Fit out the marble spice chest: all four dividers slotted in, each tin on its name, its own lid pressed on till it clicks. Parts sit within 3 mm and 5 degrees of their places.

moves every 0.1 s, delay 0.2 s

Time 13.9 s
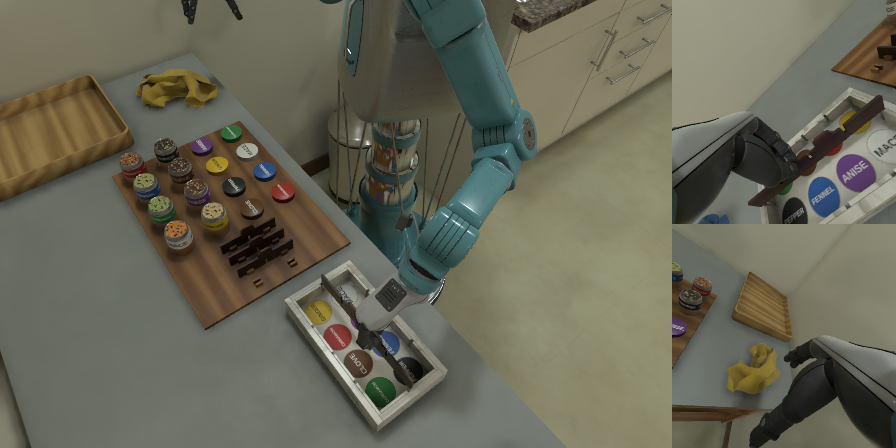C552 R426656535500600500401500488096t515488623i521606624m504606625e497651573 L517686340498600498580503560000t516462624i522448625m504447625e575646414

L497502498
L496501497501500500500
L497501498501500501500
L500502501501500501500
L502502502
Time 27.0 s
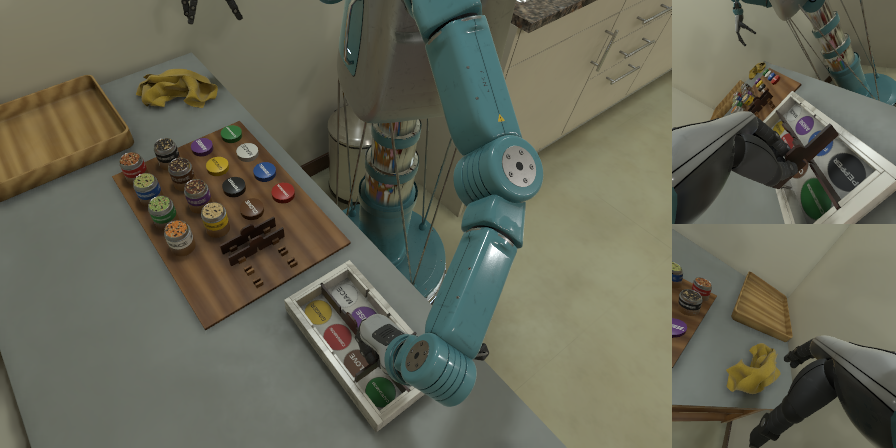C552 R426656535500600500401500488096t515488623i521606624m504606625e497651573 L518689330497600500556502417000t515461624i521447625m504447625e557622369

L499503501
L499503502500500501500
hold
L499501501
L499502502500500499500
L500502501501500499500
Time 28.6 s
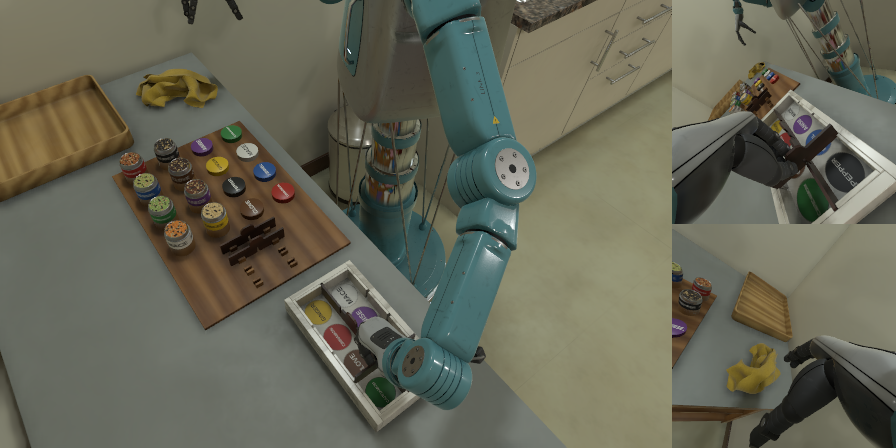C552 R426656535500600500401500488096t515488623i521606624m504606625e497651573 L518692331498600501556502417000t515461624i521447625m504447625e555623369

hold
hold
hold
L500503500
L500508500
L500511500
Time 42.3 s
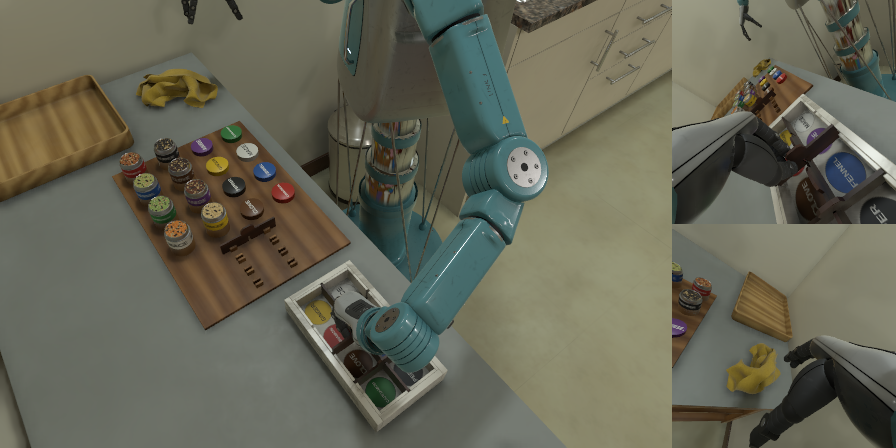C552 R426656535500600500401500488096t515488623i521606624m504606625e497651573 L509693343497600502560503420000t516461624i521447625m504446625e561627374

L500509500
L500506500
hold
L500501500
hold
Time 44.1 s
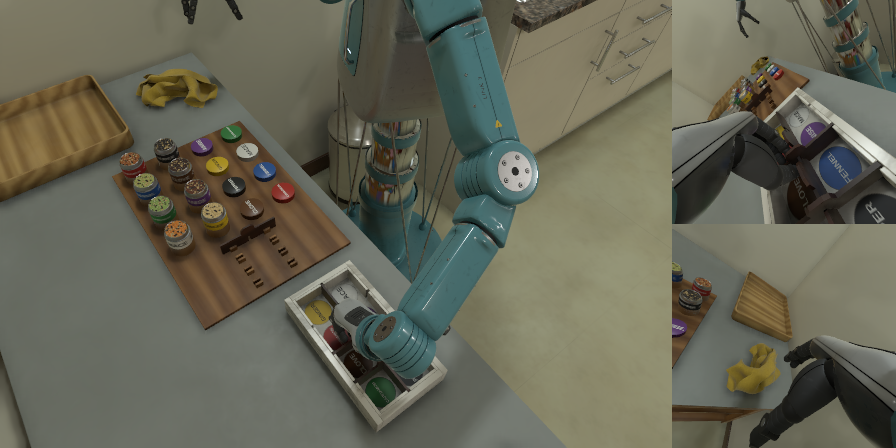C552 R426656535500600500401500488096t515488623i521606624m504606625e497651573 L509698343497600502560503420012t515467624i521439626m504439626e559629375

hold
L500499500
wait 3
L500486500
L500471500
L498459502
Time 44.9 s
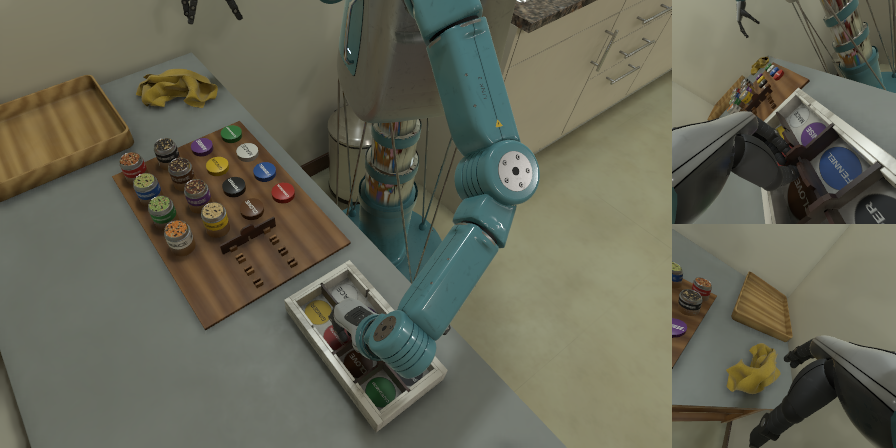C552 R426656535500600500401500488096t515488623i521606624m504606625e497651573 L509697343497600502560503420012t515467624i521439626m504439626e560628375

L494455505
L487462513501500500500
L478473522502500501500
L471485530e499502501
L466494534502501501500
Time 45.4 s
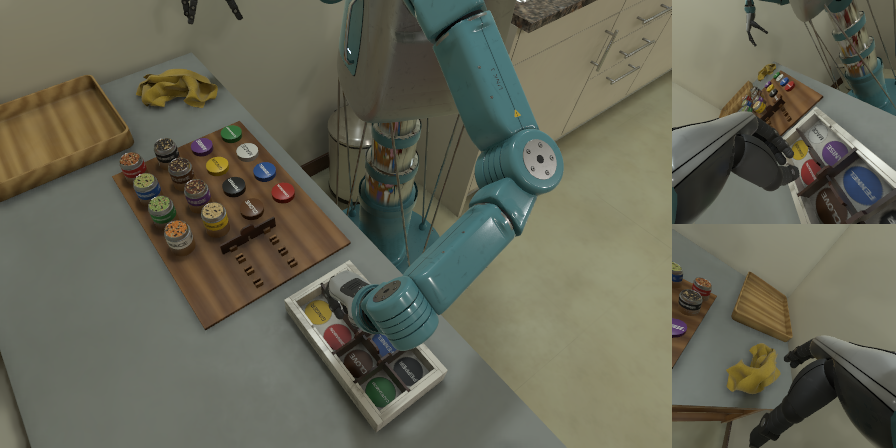C552 R426656535500600500401500488096t515488623i521606624m504606625e497651573 L505677347497600502560503420012t515467624i521439626m504439626e566624374

L464498536503501501500
L463500536502500502500
L464500536502500502500
L464500537
L464500537502500501500
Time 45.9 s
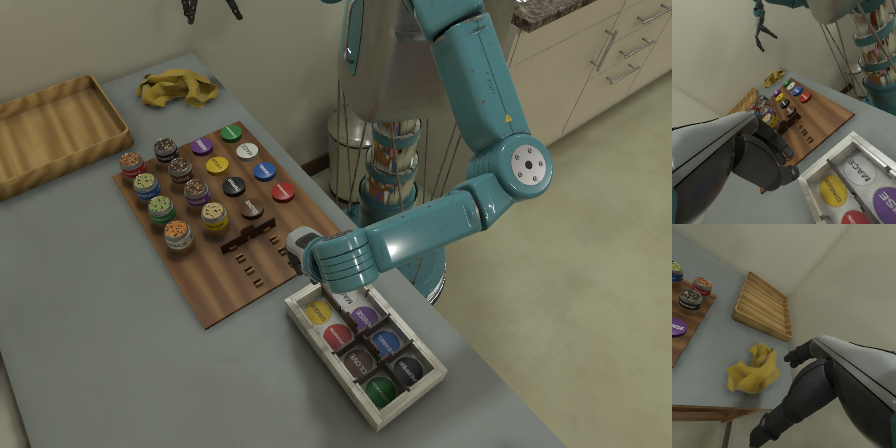C552 R426656535500600500401500488096t515488623i521606624m504606625e497651573 L484674368495600505559507420012t515467624i521439626m504439626e561628375

L464501536503500502500
L464500536
L464501536502500502500
L465505534502500502500
L468512532
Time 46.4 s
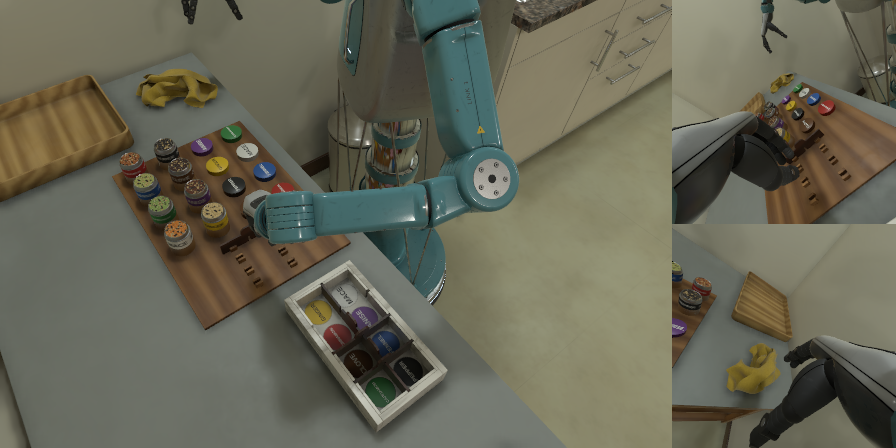C552 R426656535500600500401500488096t515488623i521606624m504606625e497651573 L465674388493599509559511420012t515467624i521439626m504439626e549633375

L475525525502500501500
L482536517
L490536510
L496529505
L500517501
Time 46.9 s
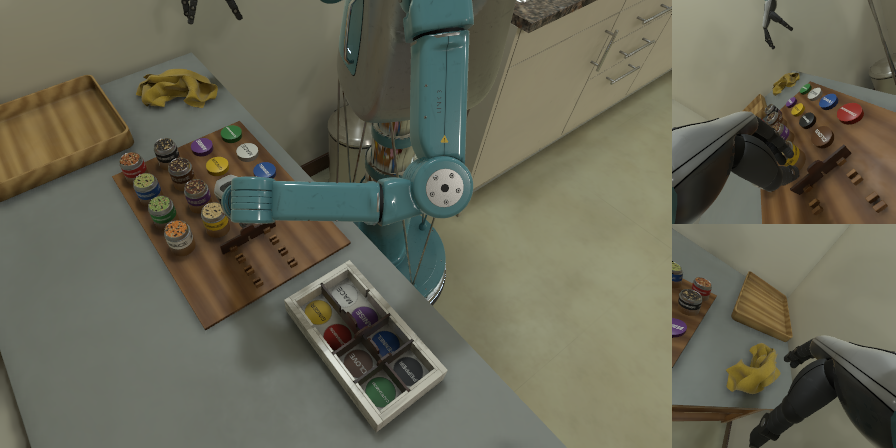C552 R426656535500600500401500488096t515488623i521606624m504606625e497651573 L453686400493599511559514420012t515467624i521439626m504439626e538640381

L501506500
hold
hold
L499505499
L498510498
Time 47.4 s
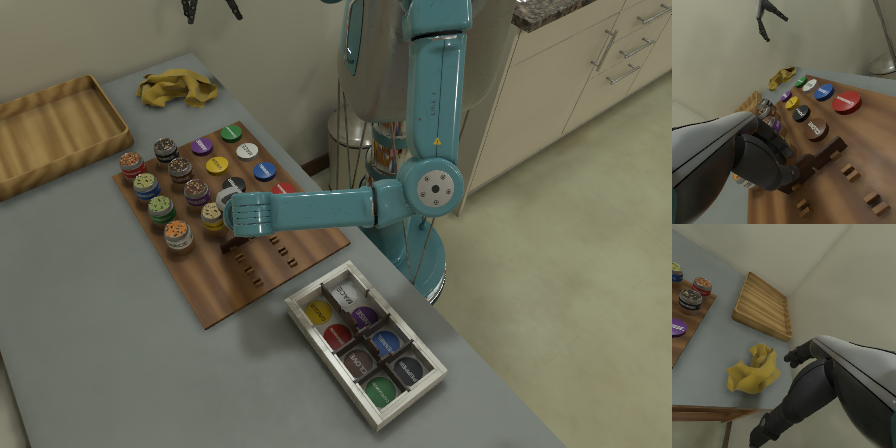C552 R426656535500600500401500488096t515488623i521606624m504606625e497651573 L452692401492599511559514420012t515467624i521439626m504439626e537642383

L499513499500501501500
L500513500
L500510500500500500500
L500507500
hold
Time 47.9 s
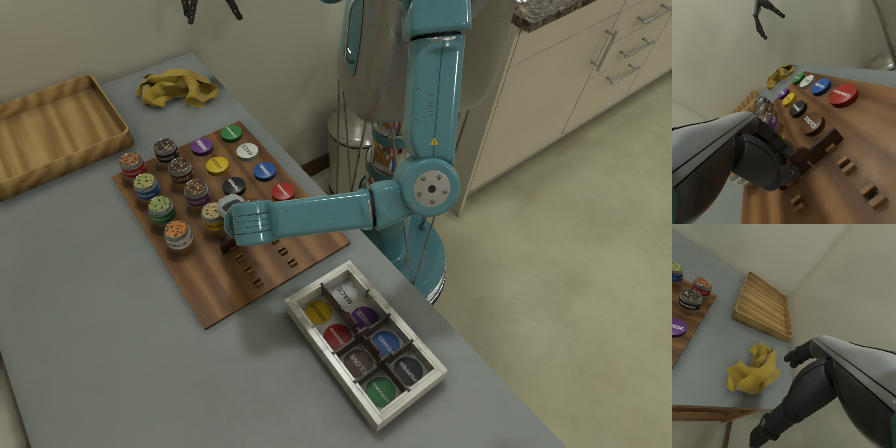C552 R426656535500600500401500488096t515488623i521606624m504606625e497651573 L452698400491599512558514420012t515467624i521439626m504439626e536643384

hold
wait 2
Lt500498501i500504500m500503500
Lt500496501i500506500m500506500
Lt500495500i500506500
Lt500494500i500506500m500506500
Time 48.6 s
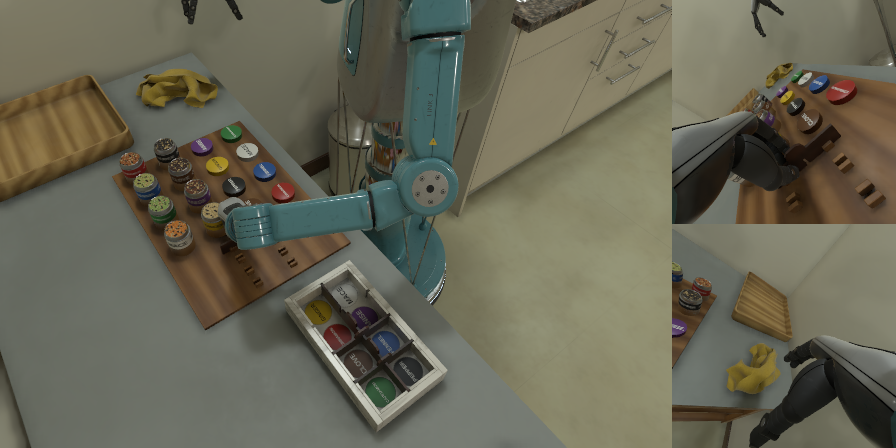C552 R426656535500600500401500488096t515488623i521606624m504606625e497651573 L452699400492599511558514420010t515466625i521441626m504441626e536643385

Lt500494500i500506500m500506500
Lt500497499i500503499m500501499
Lt501491496i500506497m500502498
Lt502485494i499509496m500504497
Lt502484493i499510495
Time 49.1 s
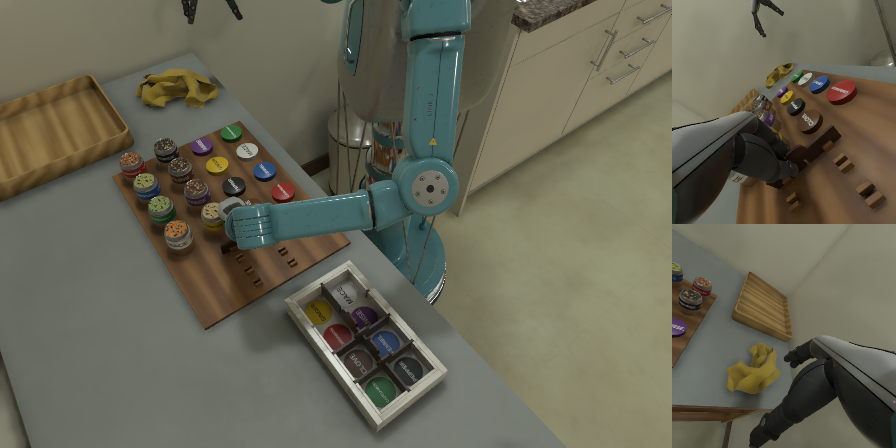C552 R426656535500600500401500488096t515488623i521606624m504606625e497651573 L452699400492599511558514420001t515462625i521447626m504446626e536643385

L500498499t501484494i499511495m501506497
L503487497
L508475492499500500500i499511496
L519472483498500499500
L529475474498500498500
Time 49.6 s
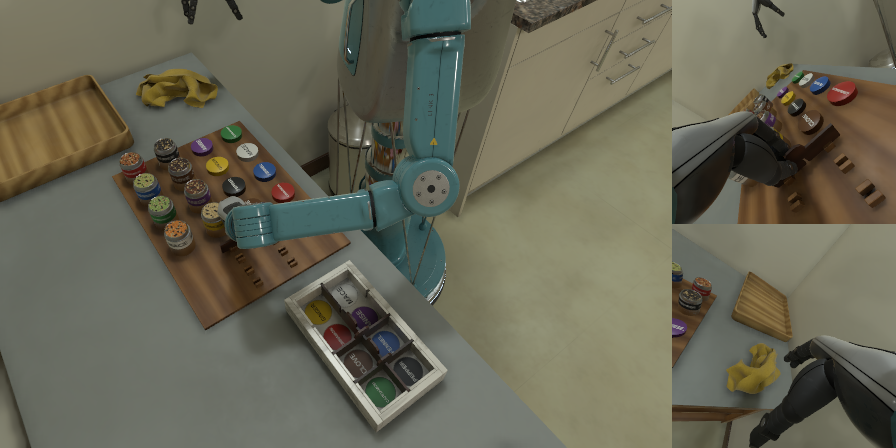C552 R426656536500600500401500488096t515488623i521606624m504606625e497651573 L453695399491599511558514420000t515461624i521447625m504446625e538641382

L535482468498500498500
L537489466498500498500
L538495465498500498500
L539498464498500497500
L539499463497500497500
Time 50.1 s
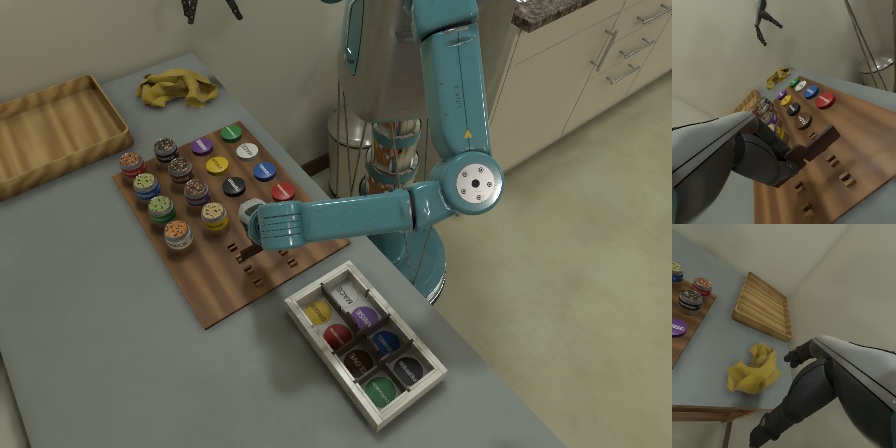C552 R426656535500600500401500488096t515488623i521606624m504606625e497651573 L470685383494600507559509420000t515461624i521447625m505447625e554631375

L538500464497501498500
L538501464497500498500
L538501465497500497500
L532500471
L523500478498500498500
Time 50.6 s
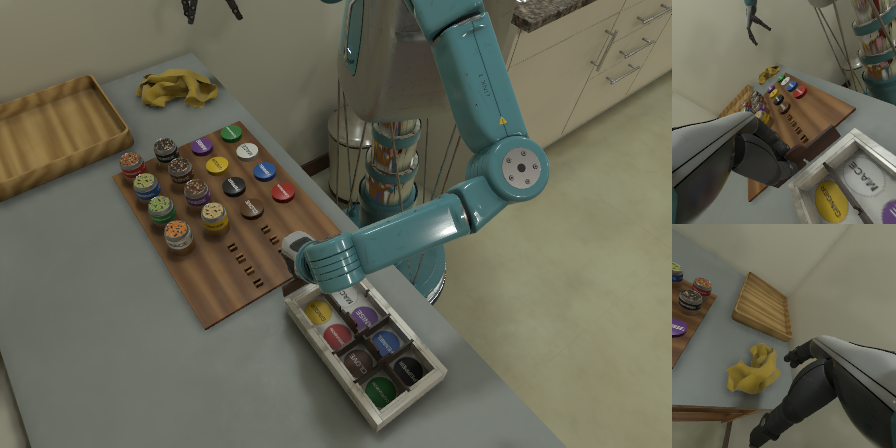C552 R426656535500600500401500488096t515488623i521606624m504606625e497651573 L493684361498600502559502419000t515461624i521447625m505447625e565625374

L513501488
hold
L500500500
hold
hold
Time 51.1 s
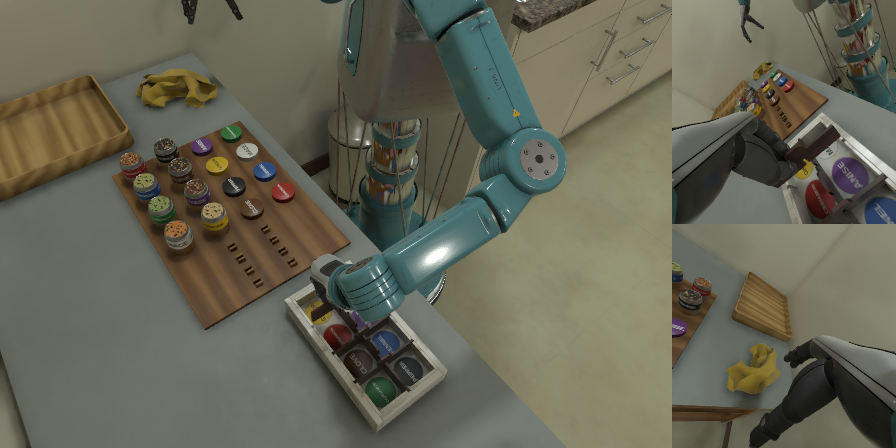C552 R426656535500600500401500488096t515488623i521606624m504606625e497651573 L500684355500600500559500419000t515461624i521447625m505447625e567623374

hold
L500508500501500502500
L501515500503500504500
L502513500503499504500
L501506500
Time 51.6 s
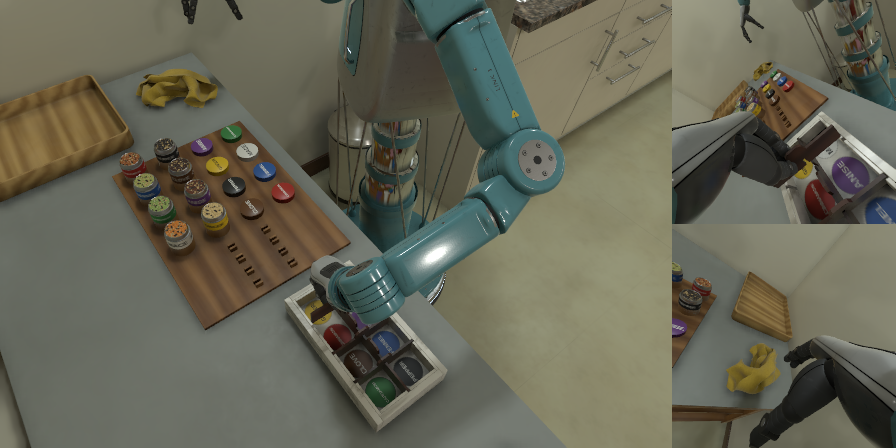C552 R426656535500600500401500488096t515488623i521606624m504606625e497651573 L500688355497600502559503419000t515461624i521447625m505447625e566625375

L500502500500500501500
hold
hold
L500501500
L500502500
L500503501
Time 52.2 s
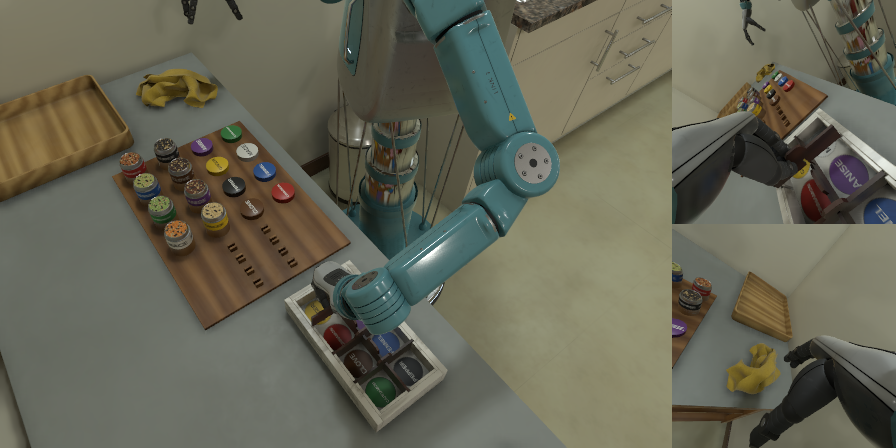C552 R426656535500600500401500488096t515488623i521606624m504606625e497651573 L500689355495600503559506420000t515461624i521447625m505447625e566626376

L499502502
L499501502
L499501502t502484495m500505498
L500502501501500499500
L501503500
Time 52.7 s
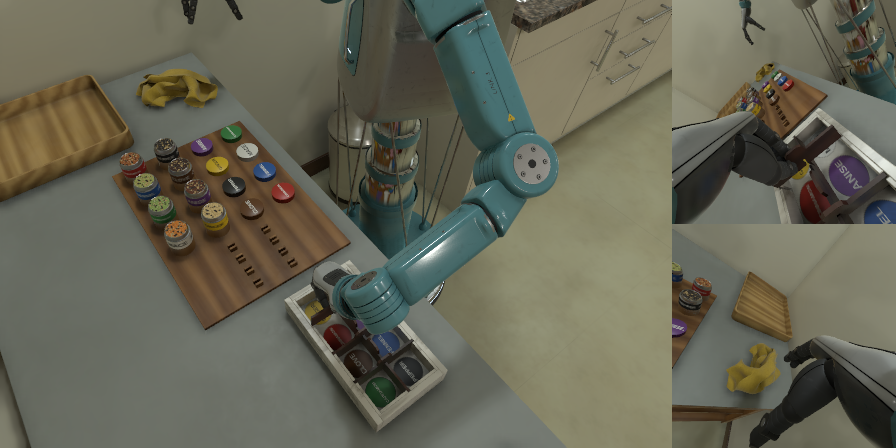C552 R426656535500600500401500488096t515488623i521606624m504606625e497651573 L500690356495600503559506420000t515461624i521447625m505446625e566627376

L501502498501500499500
L501501498
L501501498
hold
L499501500
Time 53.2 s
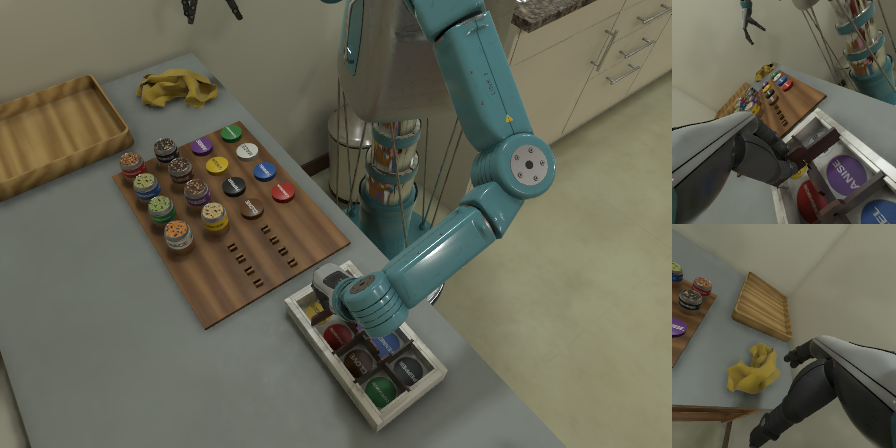C552 R426656536500600500401500488096t515488623i521606624m504606625e497651573 L500691356496600504559506420000t515461625i521447626m504446625e565627376

L498502501500500499500
hold
L500502499501500499500
hold
hold
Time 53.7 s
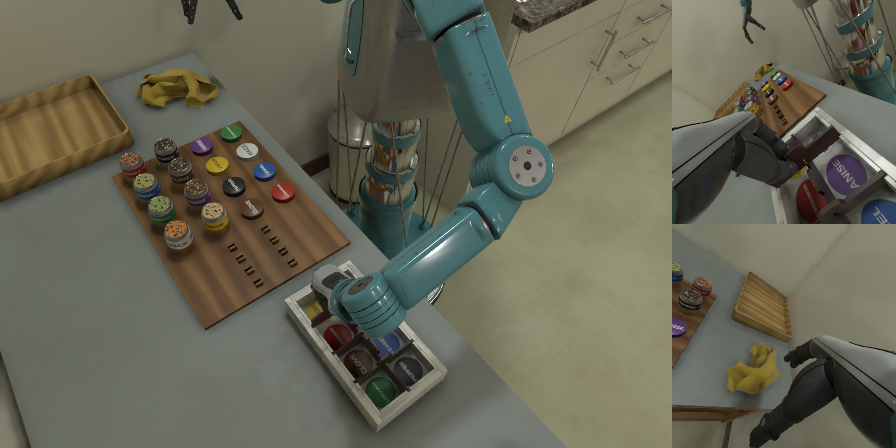C552 R426656535500600500401500488096t515488623i521606624m504606625e497651573 L500692356497600505559506420000t515461625i521447626m504446625e564627375

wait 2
L500503500
L499508500
L499511500
L500512500
L500510500
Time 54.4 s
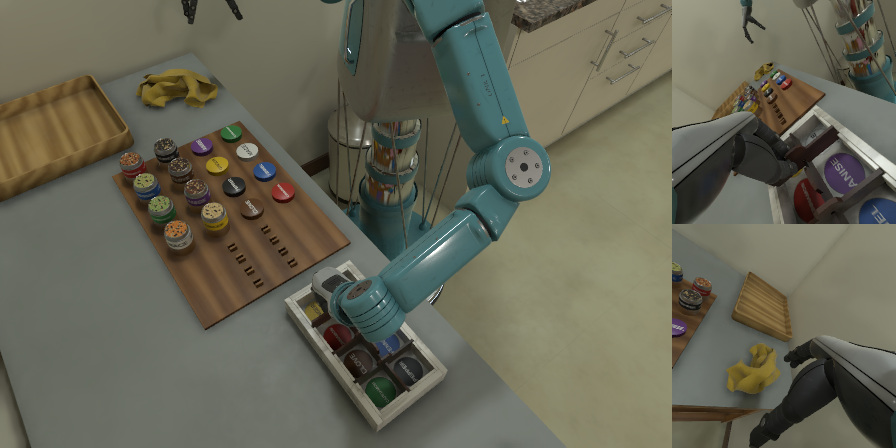C552 R426656535500600500401500488096t515488623i521606624m504606625e497651573 L500694356497600505559506420000t515461625i521447626m504446626e562628375

L500506500
L500503500
hold
hold
Lt501492497i500505498m500503499
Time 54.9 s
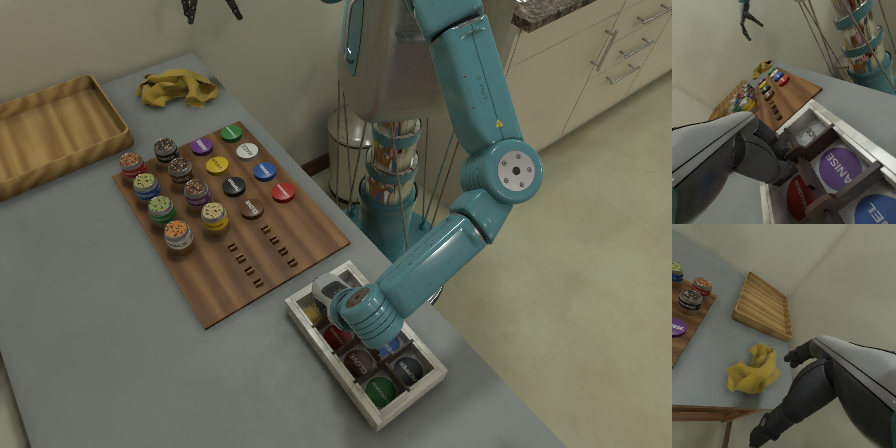C552 R426656536500600500401500488096t515488623i521606624m504606625e497651573 L499698356497600505559506420001t515462625i521446626m504446626e561629376

Lt501500500i500501500m500501500
L500500500t500501500i500499500m500499500
Lt500501500i500498500m500498500
Lt500502500i500498500m500497500
Lt500502500i500497500m500497500
Lt500505500i500494500m500495500
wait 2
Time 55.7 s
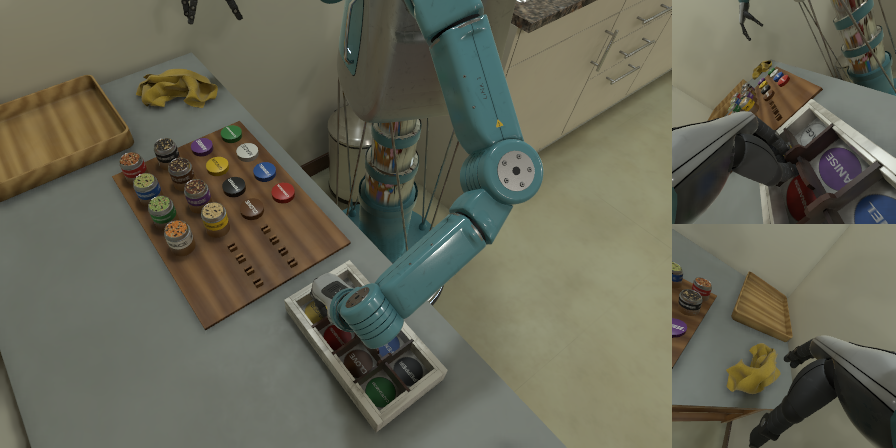C552 R426656535500600500401500488096t515488623i521606624m504606625e497651573 L500698356497600505559506420008t515465625i521442626m504442626e561629376

hold
hold
Lm500500499
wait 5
L500499500
hold
hold
hold
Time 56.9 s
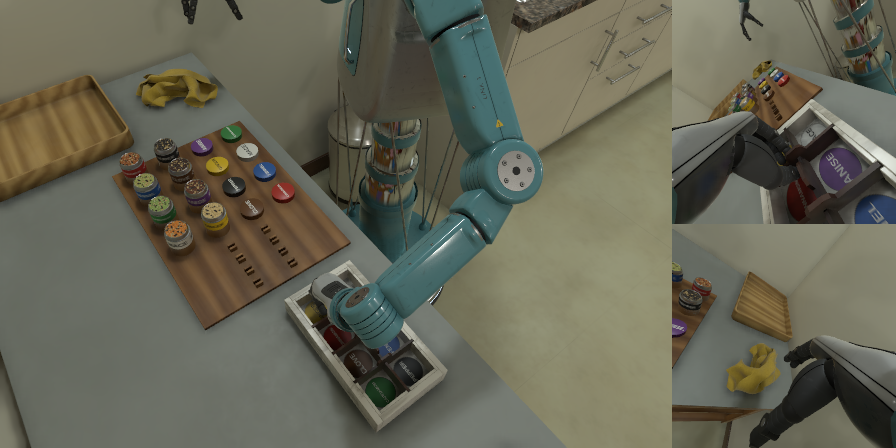C552 R426656535500600500401500488096t515488623i521606624m504606625e497651573 L499698356497600505559506420014t515468625i521439626m504439625e561629376

L500487500t500504499i500496499m500495500
L498475502500499500500t500510499i500490499m500489500
L490473510500496500500t500515500i500485500m500485501
L480476519500493500500t500517500i500483500m500483500
L470483527500489499500t500513500i500488500m500488500
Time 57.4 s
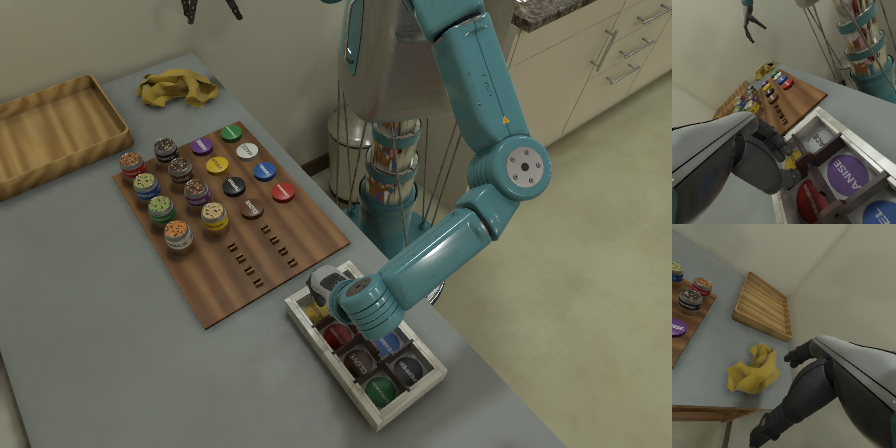C552 R426656535500600500401500488096t515488623i521606624m504606625e497651573 L498689357497600505561506421032t515477624i521429625m504429625e564627376

L464489532499487499500
L461494535499486500500
L460497536500486500500
L460499535500486500500
L460500535500485500500
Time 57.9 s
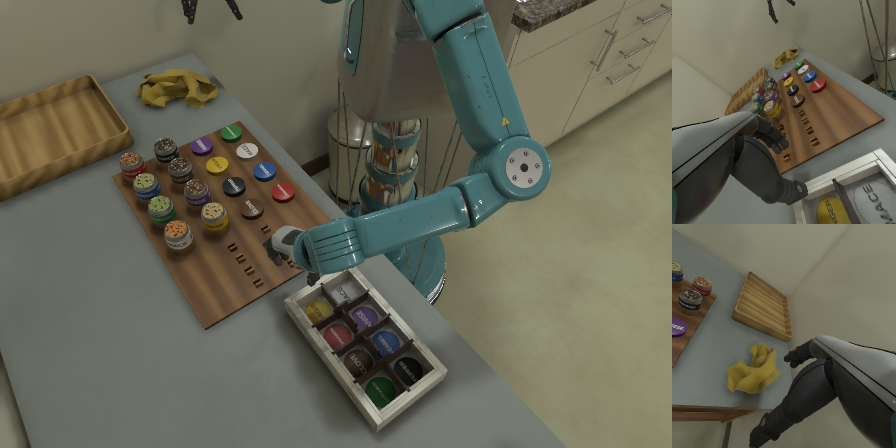C552 R426656535500600500401500488096t515488623i521606624m504606625e497651573 L479684375498600503578503438057t515489624i521418625m504417625e563630378

L460500536500485500500
L461500536499486500500
L461501536499486500500
L460501536500486500500e466527523
L460501535500485500500e463528528
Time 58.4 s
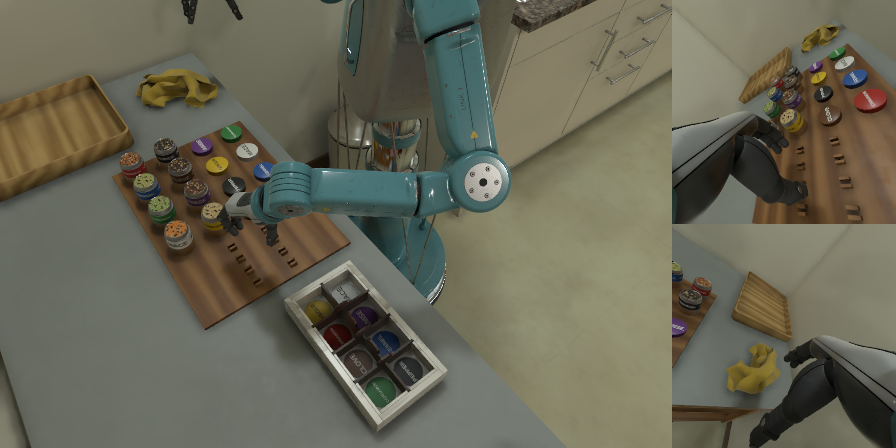C552 R426656535500600500401500488096t515488623i521606624m504606625e497651573 L457684394499600501592501461057t515489624i521418625m504417625e550640382

L462501534499486499500e463524530
L468502529499489500500
L476503522499491500500
L488503511
L496501503
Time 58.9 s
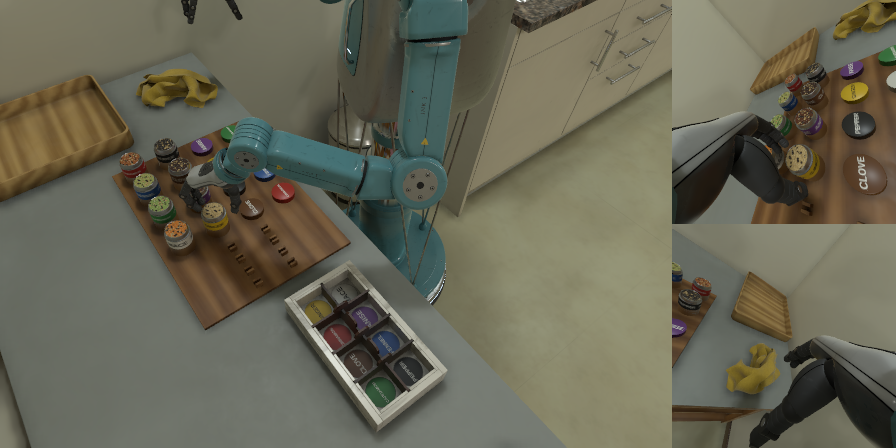C552 R426656536500600500401500488096t515488623i521606624m504606625e497651573 L438685411500600500599500484057t515489624i521418625m504417625e532651397

hold
hold
L500506500
L500511499501500501500
L500514500
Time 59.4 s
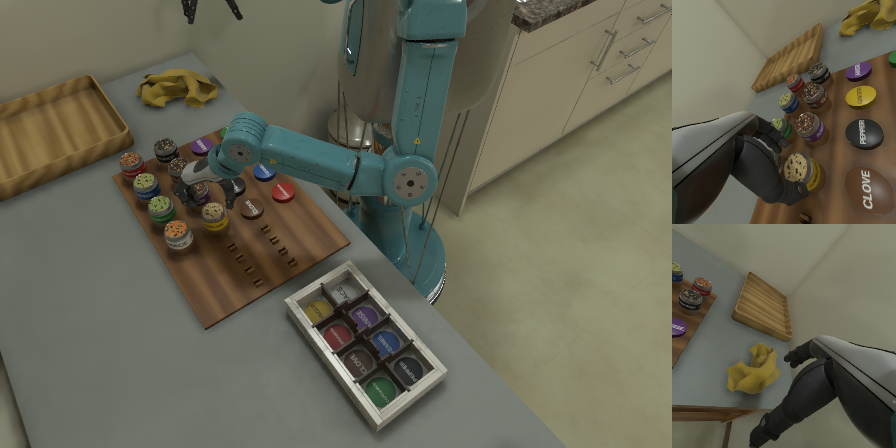C552 R426656536500600500401500488096t515488623i521606624m504606625e497651573 L438686411500600500599500484057t515490624i521418625m504417625e531651398

L500514500500500500500
L500512500
L500508500
hold
hold
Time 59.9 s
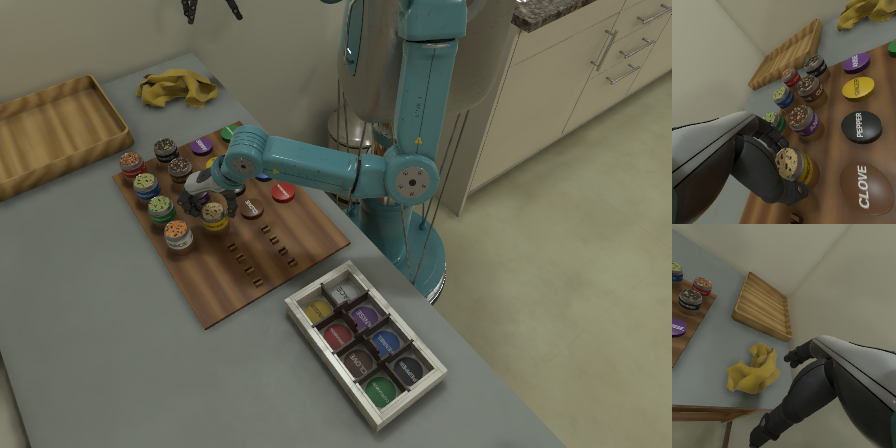C552 R426656535500600500401500488096t515488623i521606624m504606625e497651573 L438693411500600500599500484057t515490624i521418625m504417625e533652399

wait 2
Lt500496500i500503500m500503500
Lt500494500i500505500m500505500
Li500505500m500505500
Lt500495500i500505500m500505500
Lt500496500i500505500m500505500
Lt500499500i500501500m499500500
Lt500493499i500503499m500501499
Lt501485498i500507499m500503499
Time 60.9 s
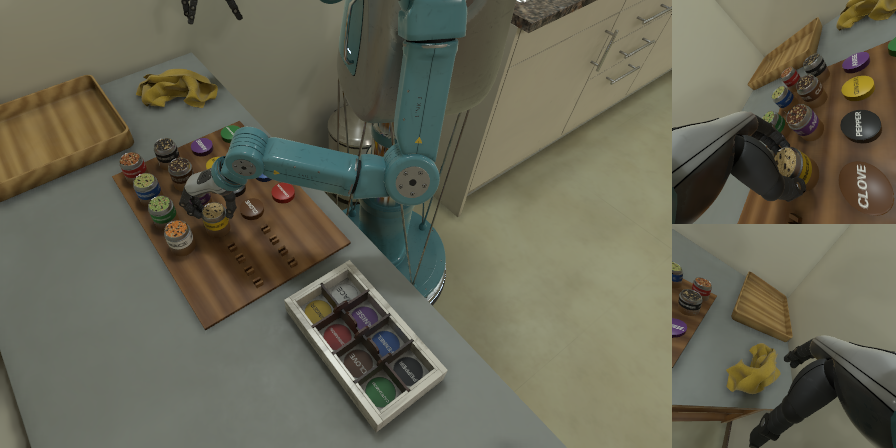C552 R426656535500600500401500488096t515488623i521606624m504606625e497651573 L438693411500600500599500484046t515485624i521424625m504423626e533652399

Lt501481497i500511499m501506499
Lt501483497
Lt501482497i499513498m500508499
Lm500508498
hold
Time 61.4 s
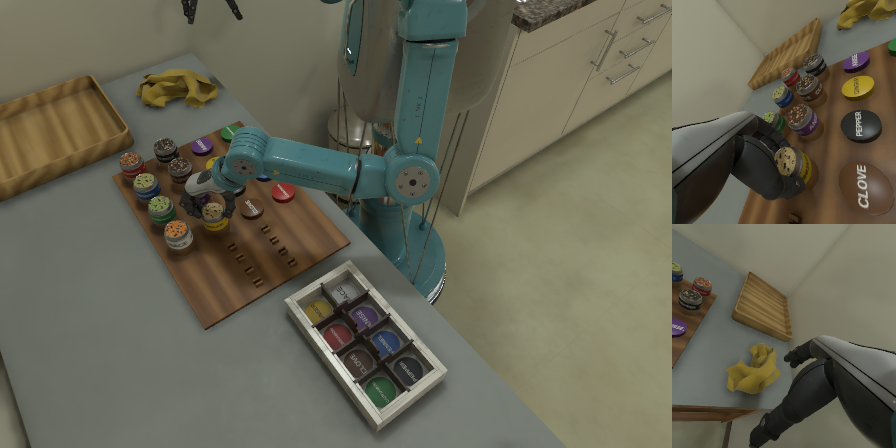C552 R426656535500600500401500488096t515488623i521606624m504606625e497651573 L438693411500600500599500484043t515482624i521424626m504423625e533652399

L500498499
L503486497
L507473494
L516468486
L525469477
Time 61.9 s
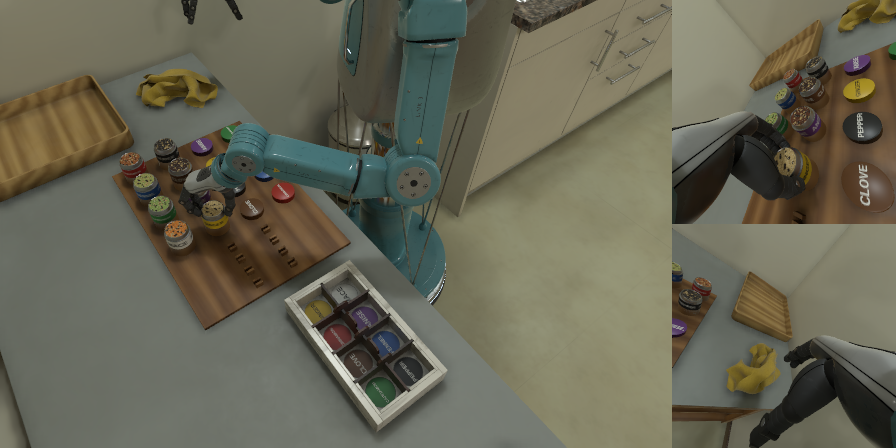C552 R426656535500600500401500488096t515488623i521606624m504606625e497651573 L440685409499600500599501484043t515483624i521424625m504424625e534651397

L533476470
L537483467
L538490465e539484487
L538495465
L539498465
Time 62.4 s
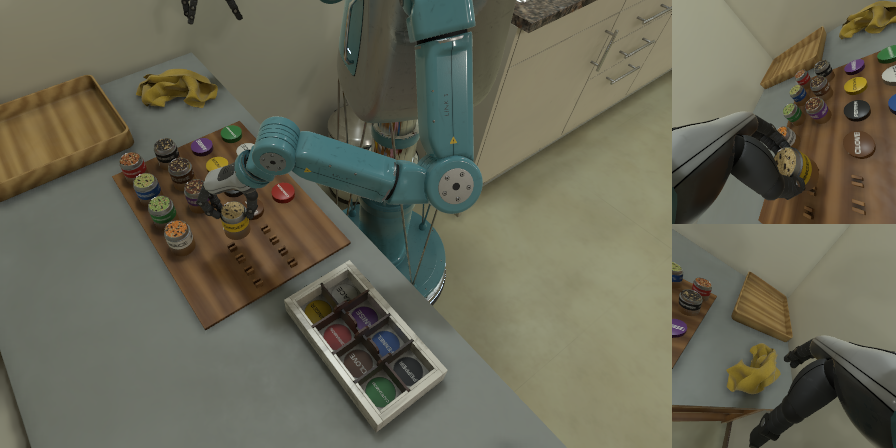C552 R426656535500600500401500488096t515488623i521606624m504606625e497651573 L457675394499600500599501484043t515483624i521424625m504424625e550643387

L539499464
L539500464
L539500464
L539500465500499499500
L538500466e522490508
